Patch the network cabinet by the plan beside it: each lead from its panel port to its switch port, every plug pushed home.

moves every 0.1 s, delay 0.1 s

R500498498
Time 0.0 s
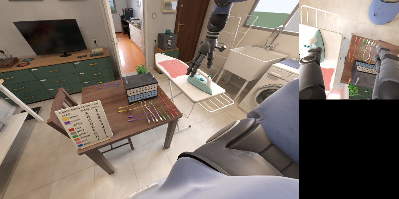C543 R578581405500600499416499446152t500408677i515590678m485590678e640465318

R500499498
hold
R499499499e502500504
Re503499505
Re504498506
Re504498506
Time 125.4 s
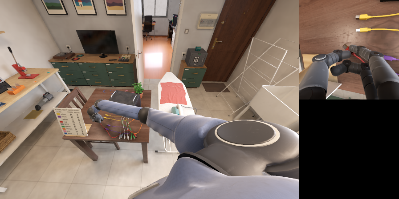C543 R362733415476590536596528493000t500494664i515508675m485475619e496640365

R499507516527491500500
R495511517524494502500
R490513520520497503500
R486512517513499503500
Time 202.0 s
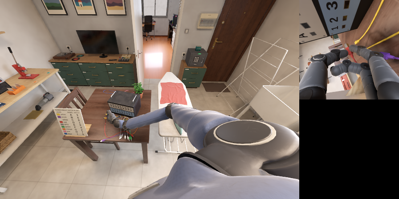C543 R385727428436541565509588453000t500486669i515509675m485474619e541642375

R491495497501486478500
R490497496502485475500
R488498494503484473500
R487499493504483473500
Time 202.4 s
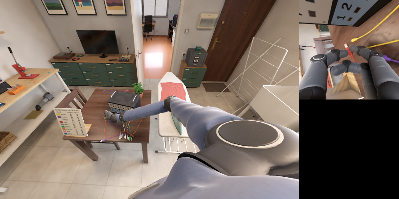C543 R381728426441560554547580463000t500486669i515509675m485474619e536631383

R488500493505483473500
R488500492506482474500
R489501492508482475500
R489502492509482476500
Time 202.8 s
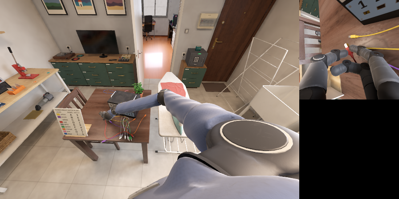C543 R376729424452573548579560487000t500486669i515509675m485474619e523621387

R488503490511483476500
R487503490513483477500
R487504489514482479500
R489505489515482480500
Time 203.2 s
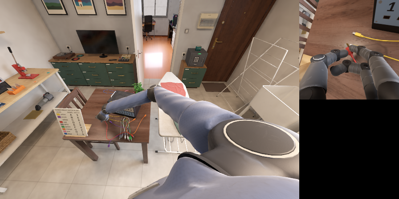C543 R372732420463578551593532519000t500486669i515509675m485474619e505613386

R490505491517483481500
R489506492518483482500
R486509492518484484500
R482511492519486486500
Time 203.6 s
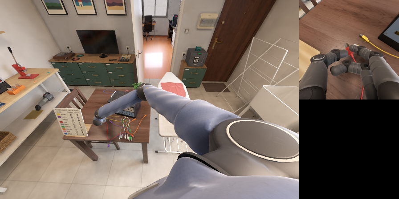C543 R368735418468572562589500546000t500486669i515509675m485474619e489608382

R482512494518488488500
R484511497515490490500
R489507499511494494500
R493503499507496497500
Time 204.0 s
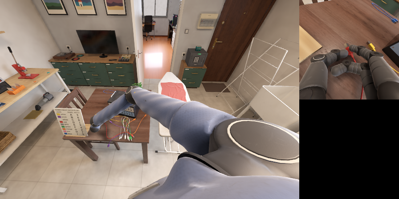C543 R362740417467562572579477556000t500486669i515509675m485474619e474609374

hold
R499499499502499499500
hold
hold
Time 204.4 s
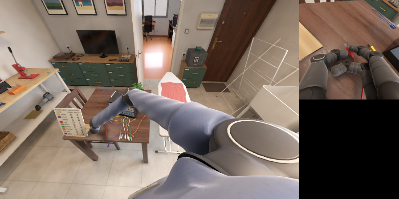C543 R361741417467559573578473557000t500486669i515509675m485474619e472609372

hold
hold
R500501499
R500502499
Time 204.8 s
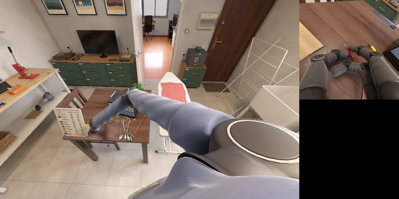C543 R361741417467559573578473557000t500486669i515509675m485474619e472609372

R500502498
hold
R500499499
hold
Rt500490500i500509501
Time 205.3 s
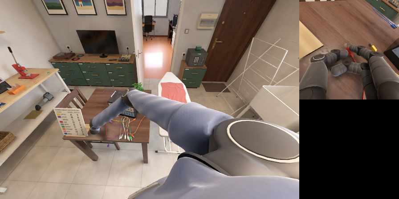C543 R361742417467559573578473557000t500486669i515509675m485474619e472610371

Rt500487500i500511501
Rt500489499i500512502
Rt500490499i500512503
Rt500490498i500505502
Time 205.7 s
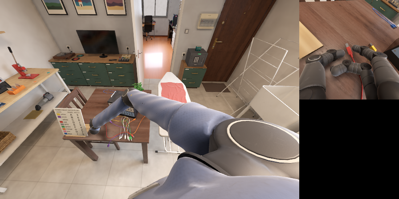C543 R360741417467559573578473557000t500475668i515520677m485474619e472610372

Rt500490498i500501501
Rt500491498
Rt500496498
Rt500502500
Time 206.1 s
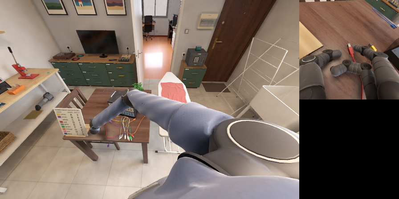C543 R360741417467559573578473557008t500467664i515521678m485474619e472610372

Rt500504500
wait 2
Rt500501500
R500496499t500502500
R500487499
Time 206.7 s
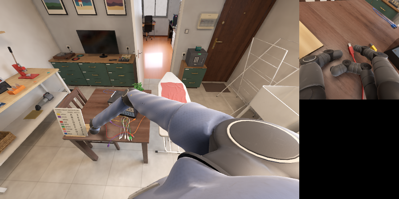C543 R361742417467559573578473557004t500471664i515521678m485474619e472609372

R500479499499500501500
R504481498493501507500
R508489497487501513500
R512493497485502516500
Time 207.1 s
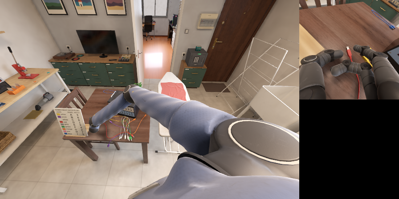C543 R362736417464562570580482557003t500472664i515521678m485474619e480604379

R511493497484501517500
R510493496484501516500
R509494497486501515500
R506496496491500510500
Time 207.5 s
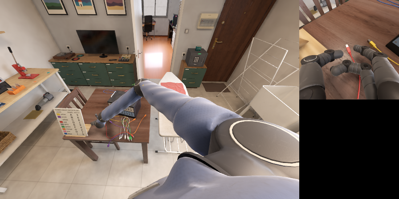C543 R365733415451566556582514556002t500473664i515521678m485474619e495601388

R503498497496499505500
hold
hold
hold
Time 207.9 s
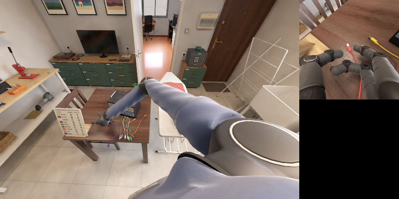C543 R367732415446566552581522555002t500473664i515521678m485474619e498601389

R500499499t500507501i500496501
Rt500508502i500496500
Rt500507503i500496500
hold
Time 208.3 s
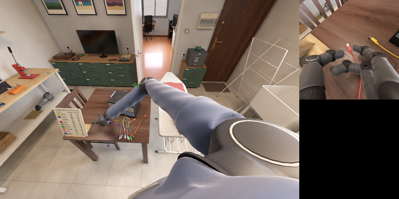C543 R367733415446566552581522555000t500479666i515518678m485474619e498601389

Rt500501502
Rt500500501
Rt500499501
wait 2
R493511504499508500500
R487522509499515500500
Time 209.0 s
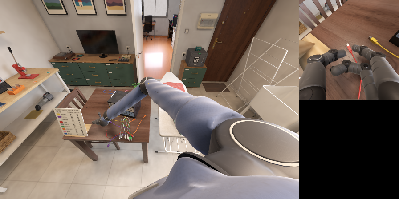C543 R366733415447566553581523554000t500480669i515517678m485474619e496603387

R489523505500511500500
R496514502
R498506501
R496501502500501500500
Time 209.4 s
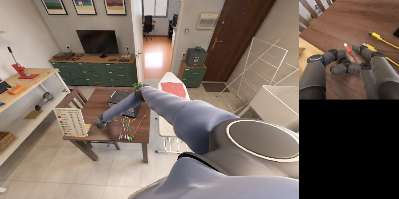C543 R364742418454567559587523543000t500480669i515517678m485474619e491611382

R495499502
R496499502
R496499501
R497498500
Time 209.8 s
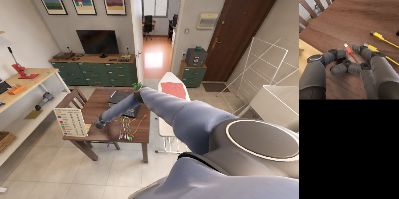C543 R361742419454567559588523542000t500480669i515517678m485474619e489612380

hold
hold
R500499499
hold
hold
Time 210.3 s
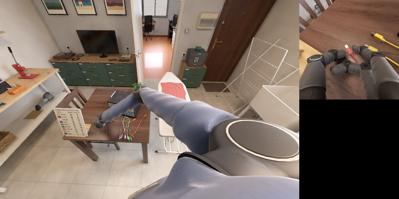C543 R361742419454567559588523543000t500480669i515517678m485474619e489612380

hold
R499500499
R499502499501500501500
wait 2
R500499499
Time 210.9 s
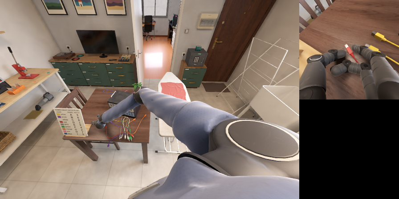C543 R361743419453566559587523543000t500480669i515517678m485474619e488612380

hold
hold
R500499499
R500500499
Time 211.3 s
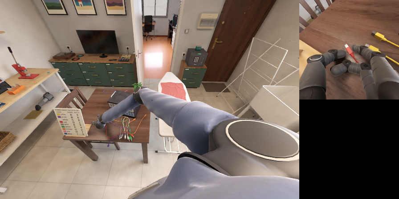C543 R361743419453566559587523543000t500480669i515517678m485474619e488613380

hold
hold
R500500499
R500501499i500500501
Ri500501501
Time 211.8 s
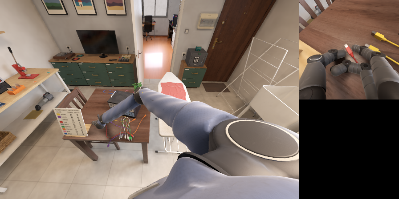C543 R361744420454566560587523543000t500480669i515516678m485474619e488613379

Rt500501499i500502502
Rt500502498i500503502
Rt500501499i500504502
Rt500507500i500498501
Ri500482492
Rt500505501
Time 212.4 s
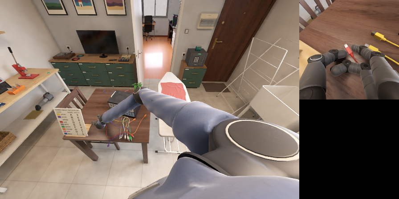C543 R360743420453565560587523543000t500485668i515512678m485474619e488613379

Rt500505499
Rt500509496
Rt500512494
Rt500513494
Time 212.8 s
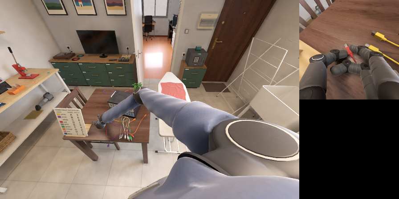C543 R360743420453566559587524543000t500485668i515510676m485474619e488613380

Rt500514493
Rt500514493i500487494
Rt500514493
Rt500514493
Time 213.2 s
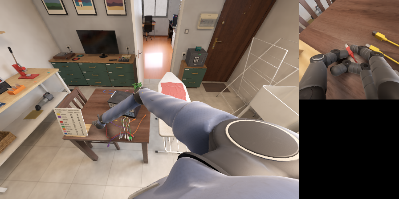C543 R360743420453566559587524543000t500487667i515511676m485474619e488613380

hold
hold
Rt500512494
Rt500511494
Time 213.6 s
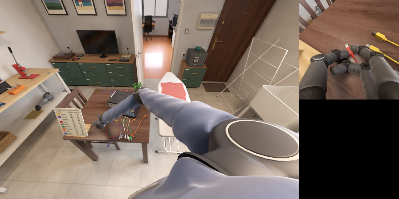C543 R360743420453566559587524543000t500488667i515512676m485474619e488613380

Rt500510494
hold
Rt500509495
Rt500508495
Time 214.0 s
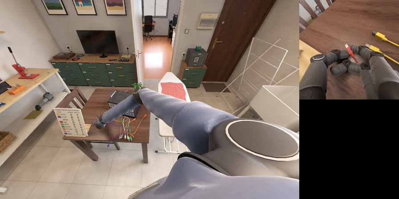C543 R360743420453566559587524543000t500488667i515512676m485474619e488613380

hold
Rt500507495
Rt500508495
R503497500499502500500
R505492501497505501500t500510494
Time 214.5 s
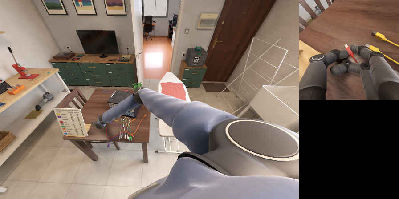C543 R361743420454566559588524542000t500487667i515511676m485474619e488613380

R509483504495509502500
R511477505494513503500t500511494
R512478504494521504500t500512494
R510484501495528505500t500512493e502527486
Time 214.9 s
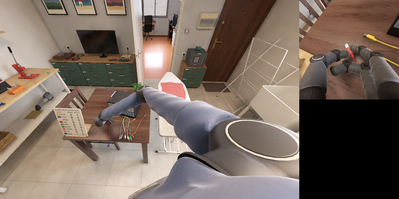C543 R365736422463569562593531521000t500488666i515512676m485474619e494614382

R511487499496531505500t500512493e497535479
R513488499497531505500e495535477
R515488499498531507500e495533476
R516489498498530509500e499532477
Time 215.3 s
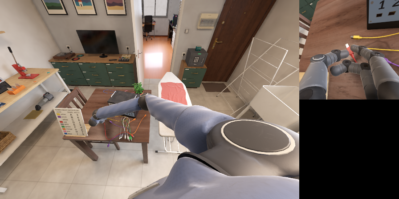C543 R371731423485571569589539479000t500489666i515512677m485474619e495627374

R518489497499528513500e508530482
R519490497500526516500e515525488
R519492498501526519500
R517493498502524520500
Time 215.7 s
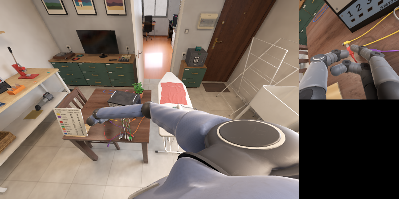C543 R379727422496571570563556447000t500489666i515512677m485474619e502639369

R516495500504519522500
R514496502507513524500
R512498504508507526500
R511499505508502528500
